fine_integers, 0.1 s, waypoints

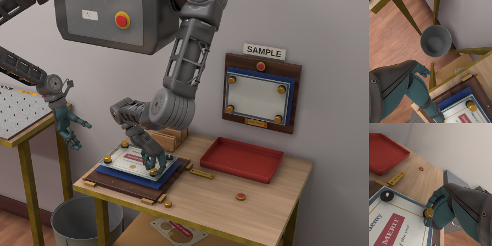R 34 -80 76, 0 0 -100, -16 -99 0, 26, tips 15 27 123, 24 67 125, 5 68 125, -10 42 58. L 89 241 94, 0 -87 -50, 0 -50 87, 96, tips 15 12 123, 24 -106 124, 6 -106 125, -10 -41 66. Base. Camera -1231 -764 1025, 80 36 -47, 42 -91 1
3365,-7976,7596,31298,-2547,-6,2576,1502,2674,12340,2397,6681,12468,547,6818,12457,-988,4189,5762,8889,24054,9408,20947,-36,-42,9600,1476,1207,12302,2403,-10612,12405,647,-10590,12514,-988,-4067,6550,0,0,0

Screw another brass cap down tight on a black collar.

3193,-8046,7607,31354,-1726,-5,2879,1505,2481,12439,2397,6827,12518,547,6791,12459,-989,4114,6302,8790,24026,9431,20947,-35,-45,9600,1482,1205,12303,2396,-10630,12460,639,-10605,12474,-987,-4046,6504,14,-17,9
